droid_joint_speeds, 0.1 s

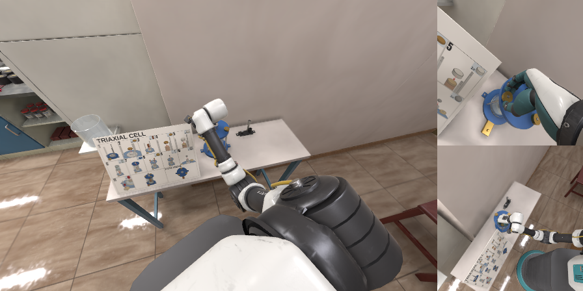R joints 23 10 106 1 -92 15, 523 -303 193, 0 1 -100, 97 -26 0, 22, tips 13 27 124, 24 63 126, 7 65 126, -10 42 57, -22 41 51. Torso joints 416. Base. Head -35 50. Camera 58 -49 714, 52 -37 -77, -58 -81 0

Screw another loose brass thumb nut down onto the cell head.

[0.27, -0.47, -0.59, -1.38, -0.24, 1.40, 0.77, -0.010, -0.031, 0.009, -0.006, 0.018, 0.012, 0.001, 0.023, 0.010, 0.000, 0.000, 0.000, -0.001, 0.000, -0.019, 0.000, 0.000, 0.000, 0.00, 0.00, 0.00]
